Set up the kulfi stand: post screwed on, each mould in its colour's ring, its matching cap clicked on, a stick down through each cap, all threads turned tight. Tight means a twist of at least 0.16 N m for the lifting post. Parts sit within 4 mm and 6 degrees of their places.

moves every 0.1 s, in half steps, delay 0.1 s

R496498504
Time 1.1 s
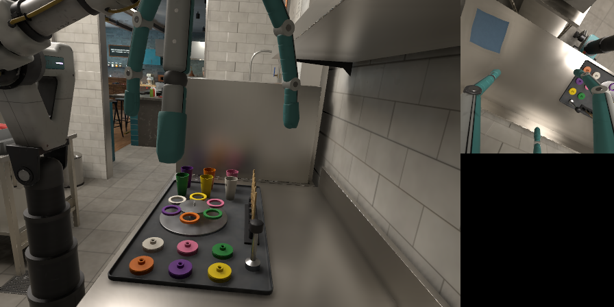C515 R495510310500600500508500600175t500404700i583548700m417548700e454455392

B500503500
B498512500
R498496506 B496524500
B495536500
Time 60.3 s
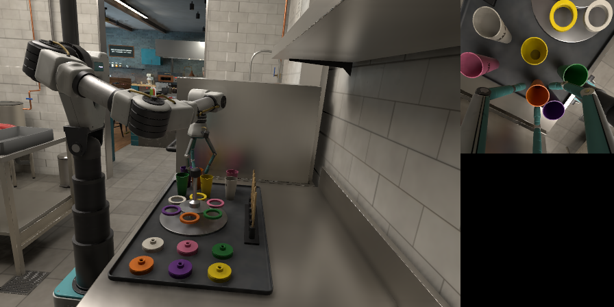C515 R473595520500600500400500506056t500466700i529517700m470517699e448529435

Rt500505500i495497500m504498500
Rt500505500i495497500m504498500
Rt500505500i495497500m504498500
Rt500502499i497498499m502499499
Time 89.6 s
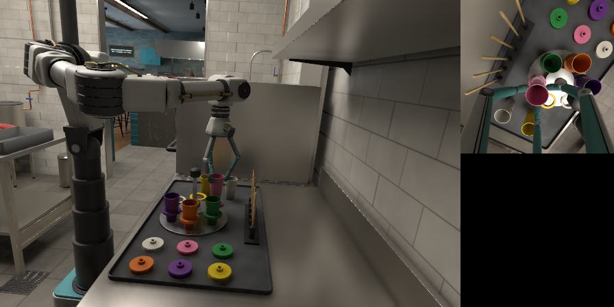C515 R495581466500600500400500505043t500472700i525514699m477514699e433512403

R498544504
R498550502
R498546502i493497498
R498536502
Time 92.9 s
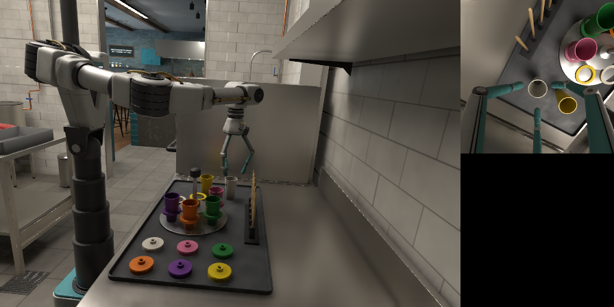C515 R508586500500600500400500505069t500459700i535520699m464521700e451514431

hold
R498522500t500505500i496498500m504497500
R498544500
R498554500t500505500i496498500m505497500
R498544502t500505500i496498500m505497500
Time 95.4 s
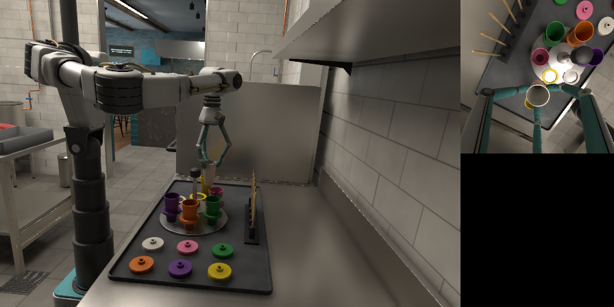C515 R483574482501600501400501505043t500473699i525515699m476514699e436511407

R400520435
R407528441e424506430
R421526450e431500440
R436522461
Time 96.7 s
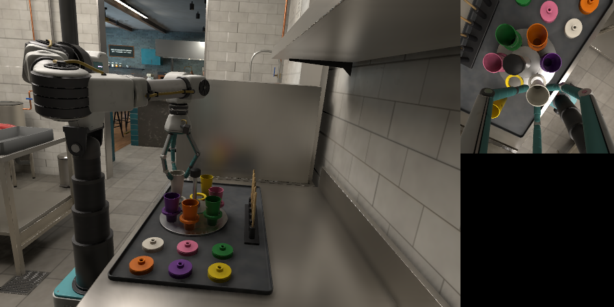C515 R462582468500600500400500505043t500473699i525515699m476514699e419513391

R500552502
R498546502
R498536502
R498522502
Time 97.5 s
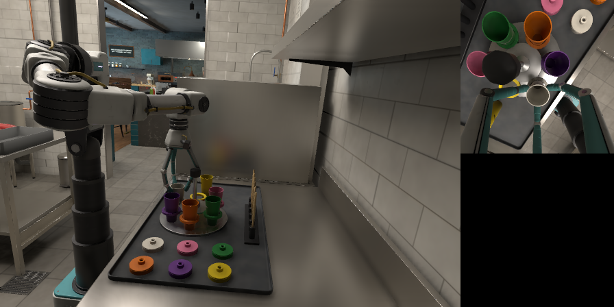C515 R462593468500600500400500505043t500473699i525515699m476514699e418517391

hold
hold
R498498502500498500500t500502499i496498499m504498499
Rt500499500i500499500m501500500
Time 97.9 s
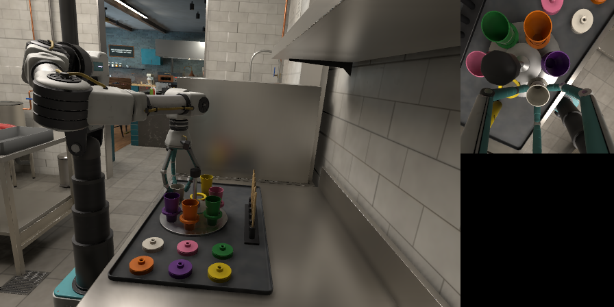C515 R462593468500600500400500505043t500473699i525515699m476514699e418517391

Ri501500500m499501500
R498496502500498500500t500499500i501501500m499501500
R498490502t500498500i502501500m498501500
R498482502t500497500i502502500m498501500
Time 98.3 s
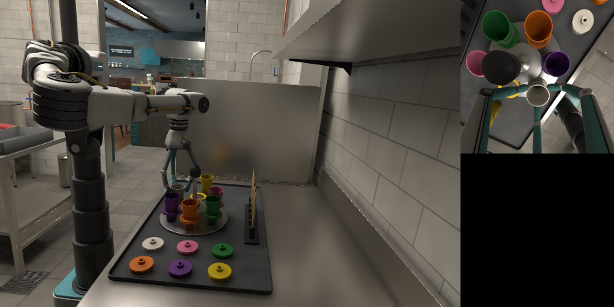C515 R462593468499600500400499504047t500471699i527516699m475515700e418517391

R498468504t500491500i507504500m493504500
R500456506t500489500i509505500m491505500
R511456523500502498500i506503500
R527460547498504498500m496502500
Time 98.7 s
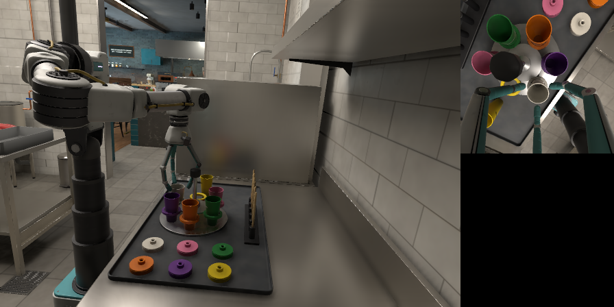C515 R462588468500600501400500504066t500460699i535520699m467519700e419515391

R544466572
R557468591
R564478601
R564490605e577498584
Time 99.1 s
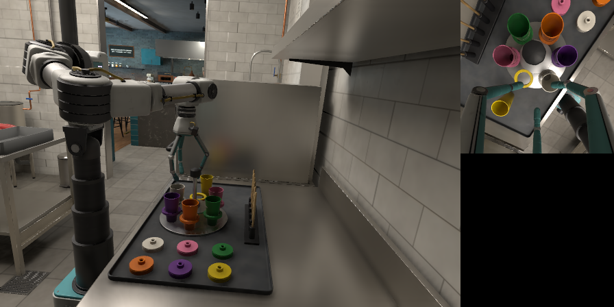C515 R470583479500600500400500505069t500459699i535521699m464520700e432515403

R562504599
R555514589
R544518572
R533516556
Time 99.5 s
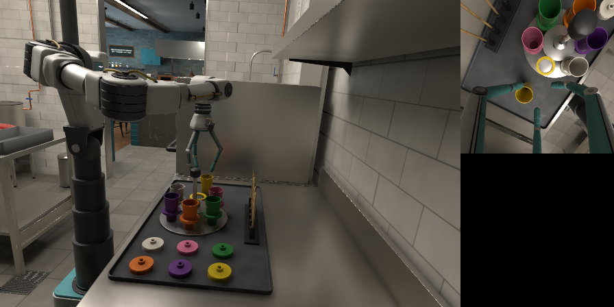C515 R481584495500600499400500505069t500459699i535521699m464520700e443515417

R520510535
hold
hold
hold
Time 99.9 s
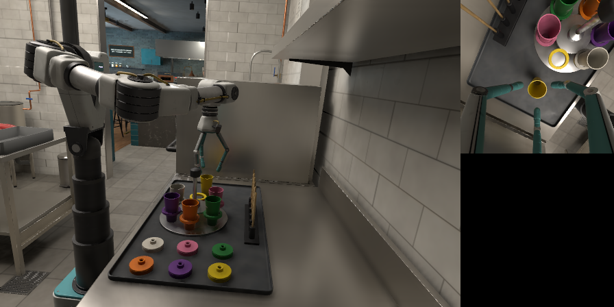C515 R484586501500600499400500505069t500459699i535521699m464520700e445516421

R496522500t500502500i498499500m503499500
R496546500t500505500i496498500m505498500
R496554500
R498544502t500505500i496498500m504497500
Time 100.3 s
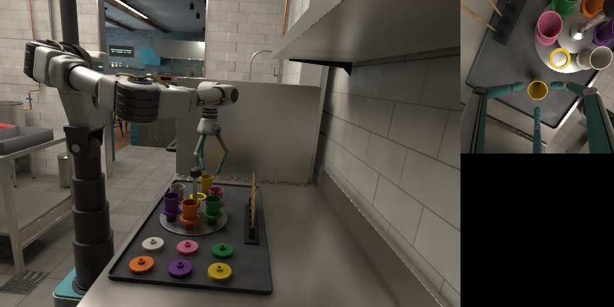C515 R484590500500600500400500505063t500462699i533519699m468519700e445519421

R498526502t500505500i496498500m504497500
Rt500504500i496498500m504497500
R498502502t500505500i496498500m505497500
Rt500505500i496497500m505497500
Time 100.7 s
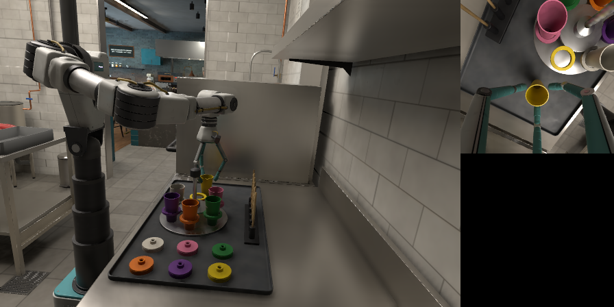C515 R484595500500600500400500505052t500468699i528517699m473516700e444521421

Rt500504500i496497500m505497500
Rt500500501i496498500m501500500
Rt500503499i496498499m505497498
Rt500506498i494497498m508496497
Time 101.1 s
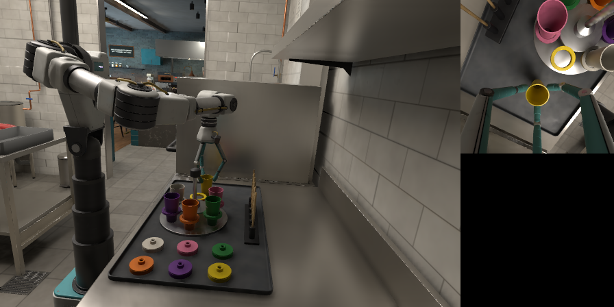C515 R484595500500600500400500505045t500471700i526515700m475514700e444521421

R498492502m508496498
R498478502i494496499m507496499
R498458500
R496438494
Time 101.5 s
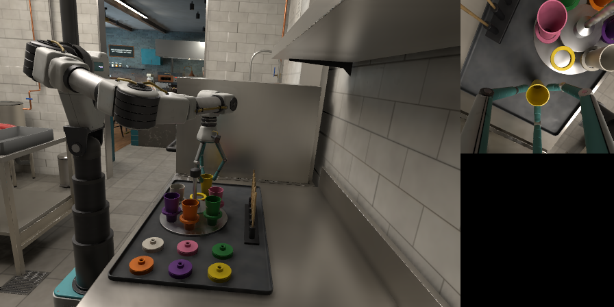C515 R484593500500600500400500505044t500472699i526515699m477514699e445519421

R490426470i493497498
R483422439
R479436411
R474464399
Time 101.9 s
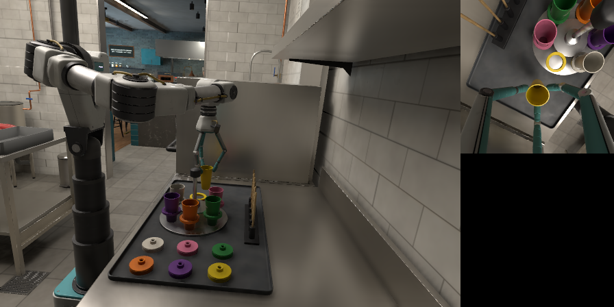C515 R483582494501600500400501506043t500472699i525515699m476514700e441514413

R477490405500500502500
R480508423
R487510449
R493506474
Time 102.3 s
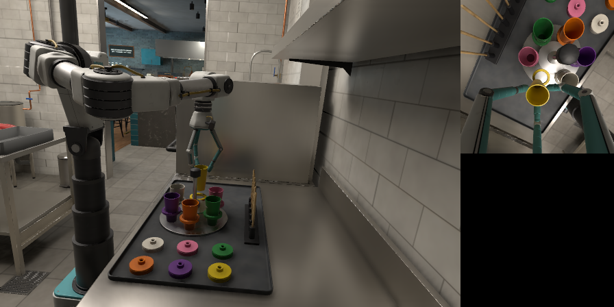C515 R479580478500600500400500505043t500472699i525515699m476514700e432513403

R496502492
hold
hold
R498498502
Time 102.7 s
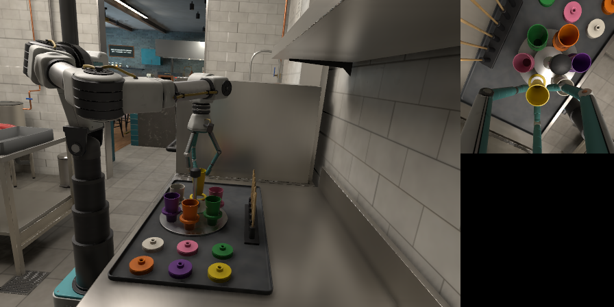C515 R479581476500600500400500505043t500472699i525515699m476514700e431513402

hold
hold
hold
R500498500
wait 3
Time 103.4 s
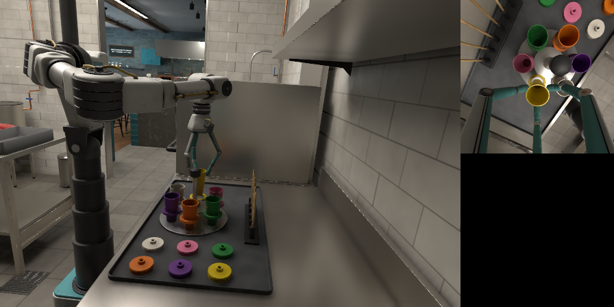C515 R479581476500600500400500505043t500472699i525515699m476514700e431513402

R498512504
R498530504
R498546504i494496499m507495498
R498550504
R498546502
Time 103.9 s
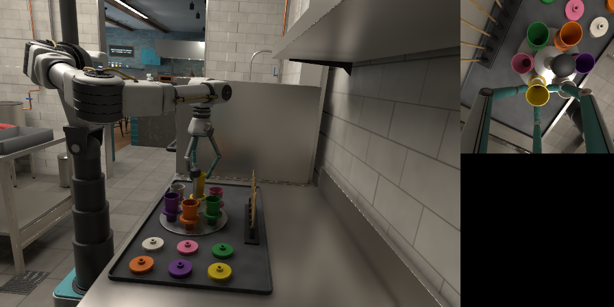C515 R479586476500600500400500505043t500472699i525515699m476513700e431516402

R496536502
R498524502
R498514502
hold
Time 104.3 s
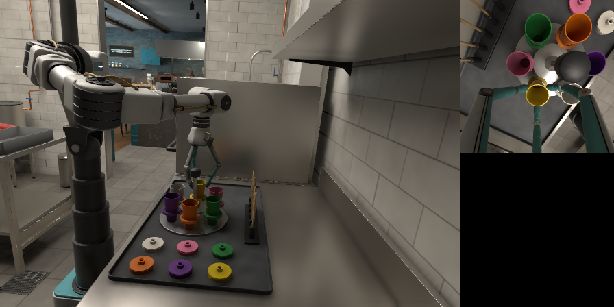C515 R479592476500600500400500505043t500472699i525515699m476513700e431518402

hold
hold
hold
R498498502500498500500t500502500i497498499m503498499
Rt500499500i500500501m500500501
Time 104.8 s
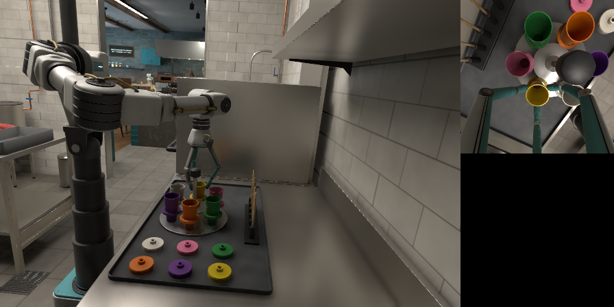C515 R479593476500600500400500505044t500472699i525515699m476513700e431519402

R498498502500498500500i501501500m499500500
R498496502t500499500i501501500m499501500
R498490502t500498500i502501500m498501500
R498482502t500497500i503501500m498501500
R498468504t500491500i507504500m492505500
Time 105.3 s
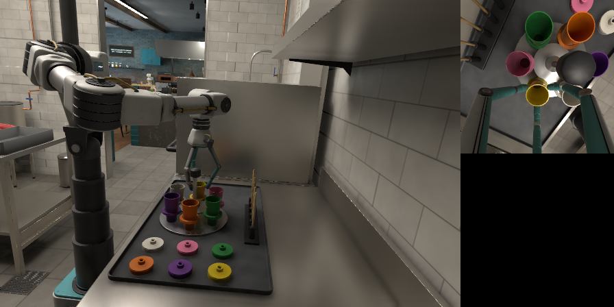C515 R479592476500600500400500504049t500469699i527516700m474515700e431518402

R498454504t500487500i511506499m488507499
R498436502i509505500
R496420502500502500500
R496396502m498502500e506452496
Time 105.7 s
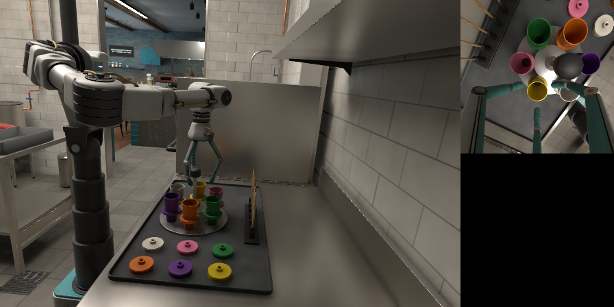C515 R479585476500600500400500504075t500456699i538522699m462521699e431514402

R500380500t500499500m499501500e508444498
R509378483
R520396461
R534442430
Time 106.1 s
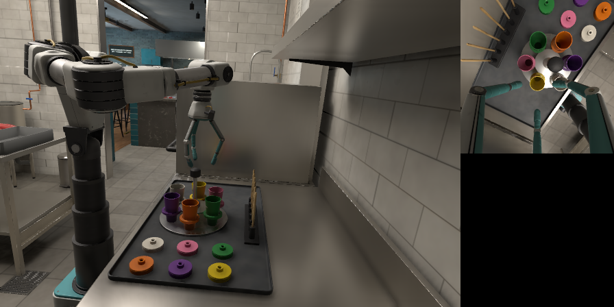C515 R480566475500600500400500505077t500455699i539522700m461522699e432505401

R545490405
R554526391
R558542387
R558548387
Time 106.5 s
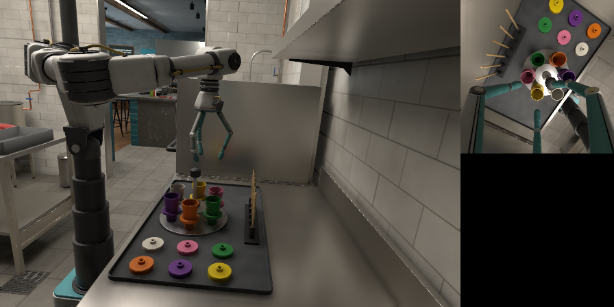C515 R488564459499600501400499505077t500455699i539522700m461522699e426505396

R556550389
R548552385
R540556386
R526562384
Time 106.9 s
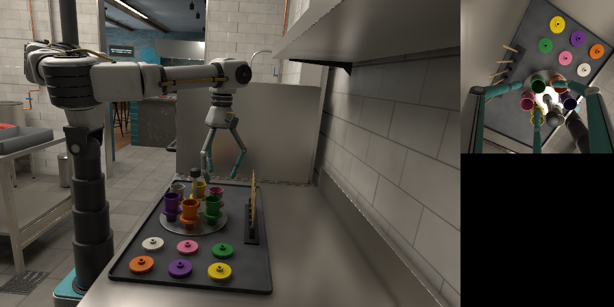C515 R497573440499600501400499505077t500455699i539522700m461522699e422508392

R516568385
R508570387
R504572386
R502572388
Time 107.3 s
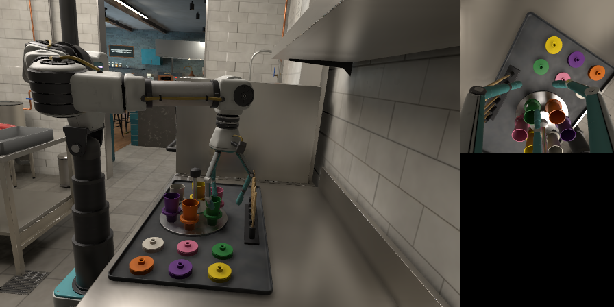C515 R501585420499600501400499505077t500455699i539522700m461522699e417511389

R502572388
R500568396
R501562404
R500550422
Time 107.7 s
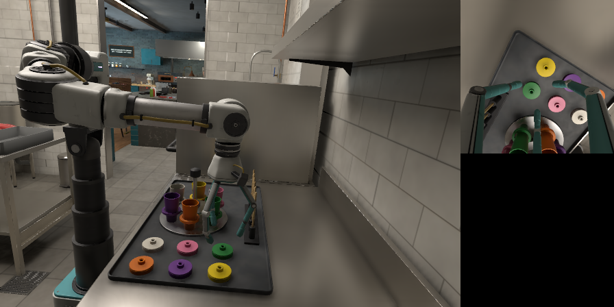C515 R501597401499600501400499505077t500455699i539522700m461522699e414515387

R499536440
R500520466498500498500
R499508484
hold
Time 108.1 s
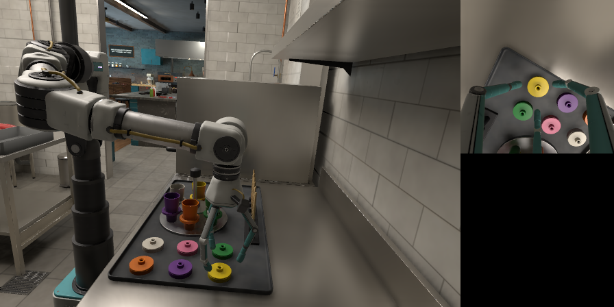C515 R502604391500600501400500505077t500455699i539522700m461522699e413517388

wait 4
R498496504
hold
R496494504
hold
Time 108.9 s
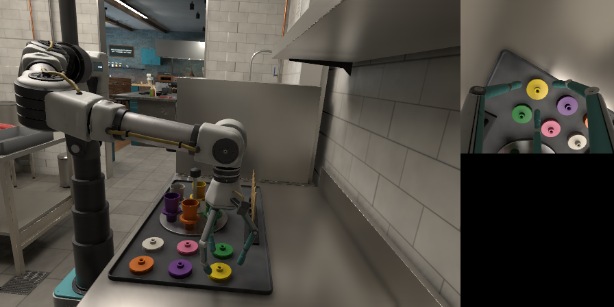C515 R502604391500600500400500505077t500455699i539522700m461522699e413517387

hold
hold
hold
R498518504t500505500i496498500m504498500
R498538504
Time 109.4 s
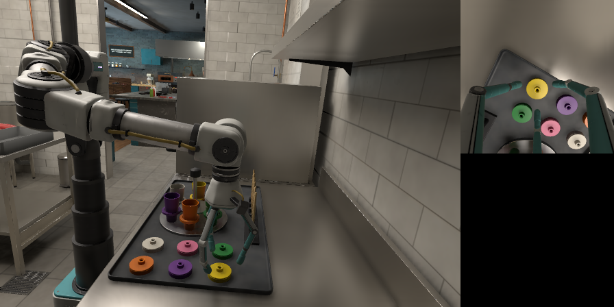C515 R502604391500600500400500505075t500457699i538522700m462522699e413517387

R498548502t500505500i495498500m504498500
R498538502t500504500i495497500m504497500
R498522502t500504500m504497500
Rt500504500i496497500m504498500
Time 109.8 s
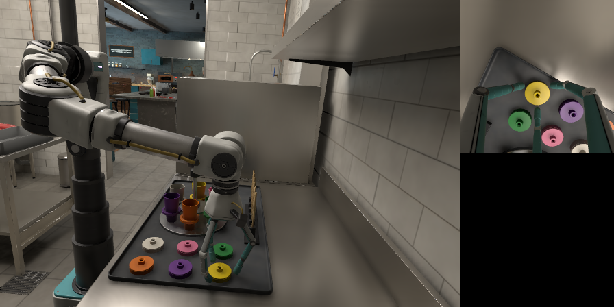C515 R502611391500600500400500505061t500463699i532518700m467519699e414520389

Rt500504500i495497500m504498500
Rt500504500i495497500m504498500
Rt500504500i495497500m504498500
Rt500502500i496498499
Rt500508498i488493496m511493497
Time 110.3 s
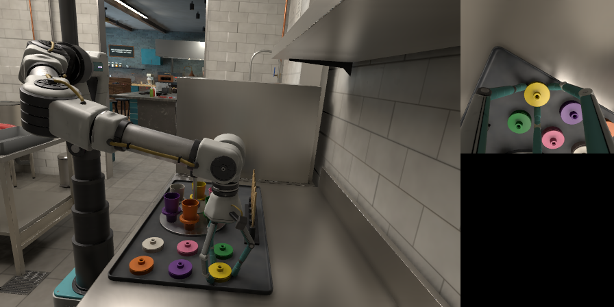C515 R502612391500600500400500505054t500467699i528516700m471517700e414520389

Rt500515497i480488494m519489495
R498490502t500517496i479487494m522488494
R498476502e500486498
R497462516
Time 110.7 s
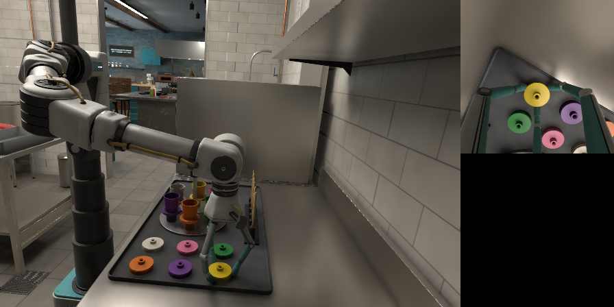C515 R502611391500600500400500505051t500468699i527516699m472517699e414519388

R494456540i479487494
R492448571m520487494
R491440597
R492430615
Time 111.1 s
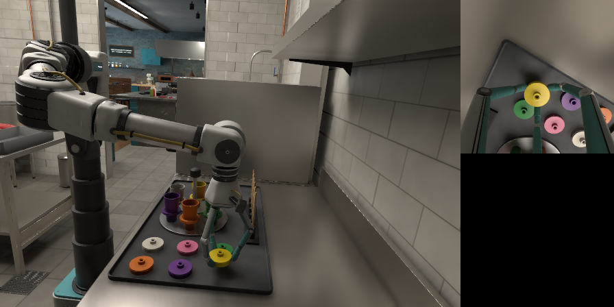C515 R501603400500600500400500505051t500468699i527516699m472516699e413516387

R491426623
R491424625
R491424625
R491426625
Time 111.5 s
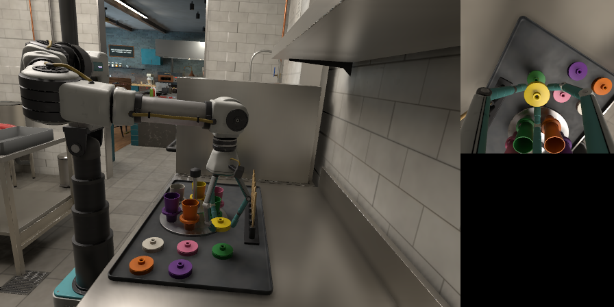C515 R500591420500600500400500505051t500468699i527516699m472516699e416512389

R491426625
R489426625
R489424625
R489426625
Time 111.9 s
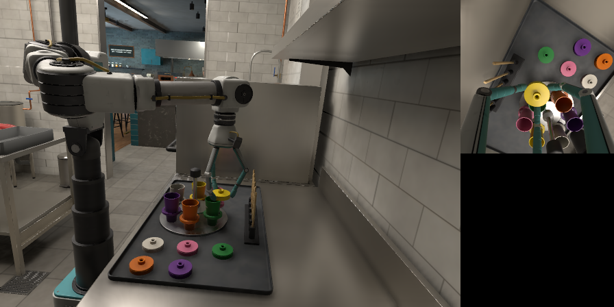C515 R499579441500600500400500505051t500468699i527516699m472516699e423510394

R491426623
R481430621
R465434620e542476540
R438452610
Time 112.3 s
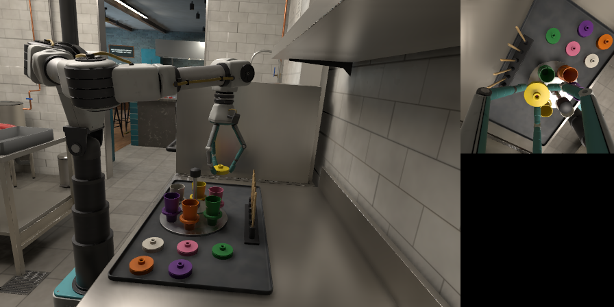C515 R496567462500600500400500505051t500468699i527516699m472516699e432506401

R411474593
R406510571
R420548546
R449570527
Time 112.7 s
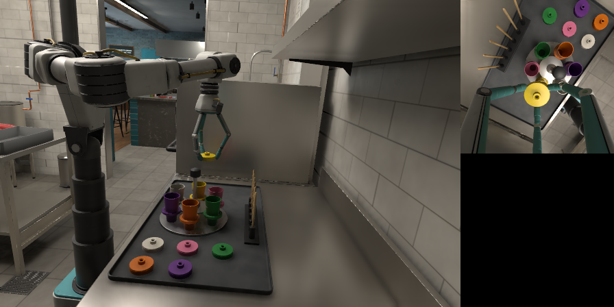C515 R482567475501600500400501505051t500468699i527516699m472516699e433507402

R473572514
R490554507
R496530504
hold
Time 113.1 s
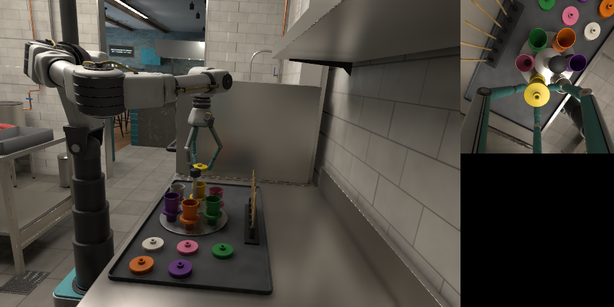C515 R479577476500600500400500505051t500468699i527516699m472516699e432512402

hold
hold
hold
R498514506496500500500
R499530510492500498500
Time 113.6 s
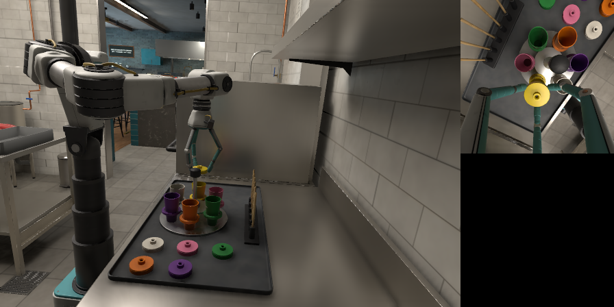C515 R479578476500600500400500505051t500468699i527516699m472516699e432512402

R499540512486500499500i480486494
R499538512480500499500
R499532512476500501500
R499528512474500501500
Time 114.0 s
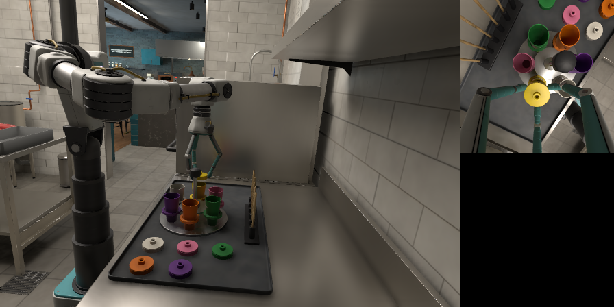C515 R479585477500599490400501505051t500468699i527515699m472516699e436514407

R499520510480500501500
R498514504
R498506496
R498502492
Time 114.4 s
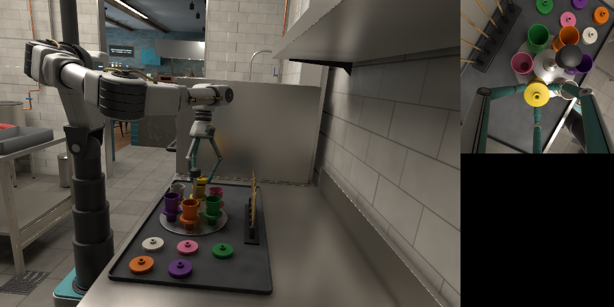C515 R479588477499598481400500505051t500468699i527515699m472516699e440514412

R497500490506500498500
R497502490512500499500
R497502490520500499500
R497504488524500499500
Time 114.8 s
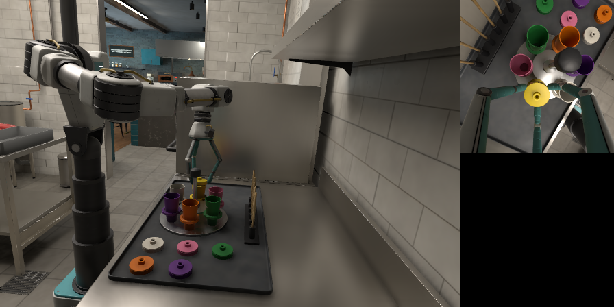C515 R479589476500599487400500505051t500468699i527515699m472516699e436515408

R498508492524500499500
R498510494522500499500
R498510500
R500510502
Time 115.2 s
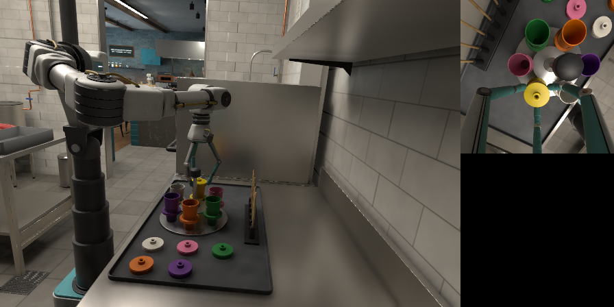C515 R479589475500600499400500505051t500468699i527515699m472516699e431517402

hold
R498508504
R498508504
hold
hold
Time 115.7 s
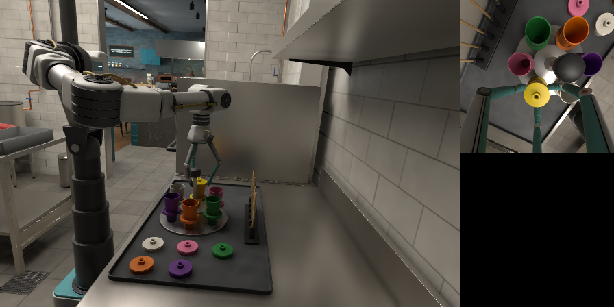C515 R479590476500600500400500505051t500468699i527515699m473516699e431517402

R498496502
R498482502
R498462502
R498444502
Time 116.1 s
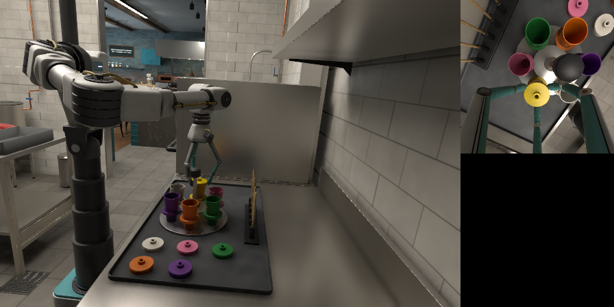C515 R479588476500600500400500505051t500468699i527515699m473516699e431516402

R496438504
R496444502
R498462502
hold
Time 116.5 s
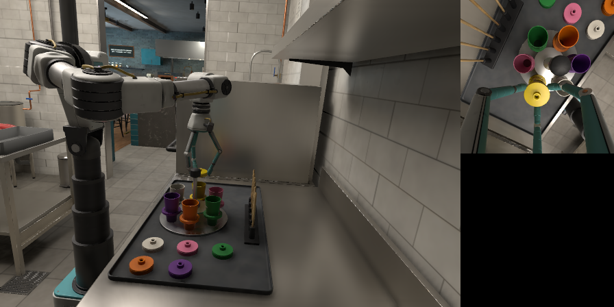C515 R479578476501600500400500505051t500468699i527515699m473516699e431513401

hold
Ri479488494m519486494
hold
hold
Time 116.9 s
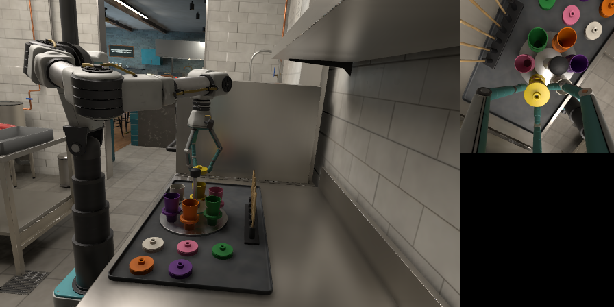C515 R479578476500600500400500505051t500468699i527515699m472516699e431512401

hold
hold
R498500502
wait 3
R498514508496500498500e504498504
R497530512490500499500i481487494m520487494
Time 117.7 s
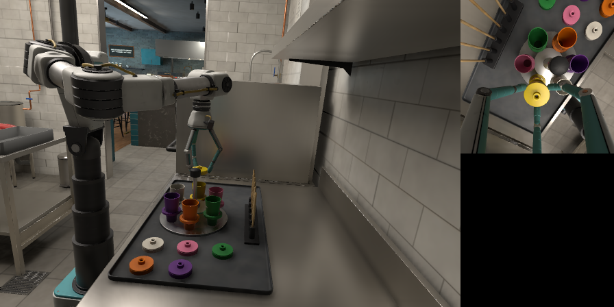C515 R479578476500600500400500505051t500468699i527515699m472516699e432512402

R497538516484500499500
R499536516480500499500
R499532512476500499500
R499528512474500499500
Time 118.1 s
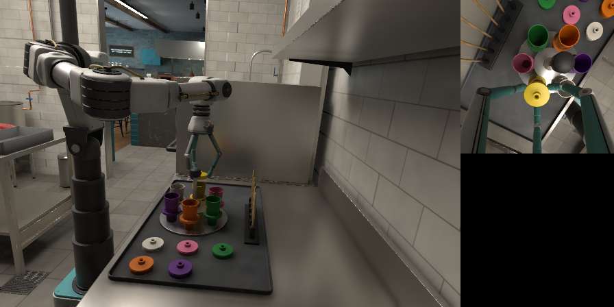C515 R479585477501600491400501505051t500468699i527515699m472516699e436513407

R498520508480500501500
R498514504
R498506496
R498504492
